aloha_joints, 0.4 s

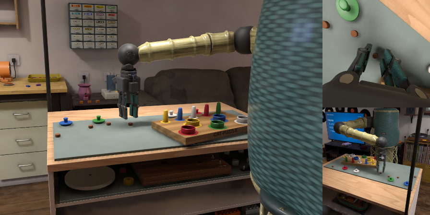R joints 90 24 82 90 90 82 -110, 788 24 58, 0 1 -100, -6 -100 -1, 34. Torso joints 613. Camera -240 676 380, 76 -61 -24, -62 -78 2
[1.565, 0.414, 1.440, 1.566, 1.568, 1.431, -1.928, 0.30, 0.613]

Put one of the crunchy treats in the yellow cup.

[1.547, 0.412, 1.424, 1.560, 1.552, 1.408, -1.929, 0.30, 0.613]
